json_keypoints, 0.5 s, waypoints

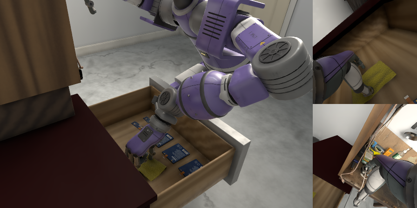R 582 7 423, 0 0 -100, 100 0 0, 96, tips 15 -12 123, 21 106 124, 4 106 125, -13 107 122. L 518 220 15, 2 0 -100, -100 0 -2, 44, tips 15 -4 124, 15 -83 125, 6 -44 74, -10 -40 66. Camera 764 638 577, -48 -66 -57, -82 58 2
{"right": {"points": [581.6, 7.2, 542.7, 523.6, 7.2, 422.7, 639.6, 7.2, 422.7], "thumb": [14.9, -12.0, 123.1], "index": [21.1, 105.6, 124.2], "middle": [3.9, 106.3, 125.3], "ring": [-12.6, 106.7, 121.6]}, "left": {"points": [514.9, 219.9, 135.4, 485.5, 219.9, 14.7, 549.9, 219.7, 16.1], "thumb": [15.1, -4.1, 123.6], "index": [14.9, -83.1, 125.3], "middle": [6.0, -44.0, 74.0], "ring": [-9.9, -39.9, 66.1]}}

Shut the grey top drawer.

{"right": {"points": [581.7, 7.3, 542.8, 523.7, 7.3, 422.7, 639.7, 7.3, 422.8]}, "left": {"points": [507.8, 220.2, 169.7, 481.7, 220.2, 49.0, 539.6, 220.0, 50.4], "thumb": [15.0, -10.1, 124.2], "index": [14.9, -83.4, 125.1], "middle": [6.0, -44.0, 74.1], "ring": [-9.9, -40.0, 65.5]}}
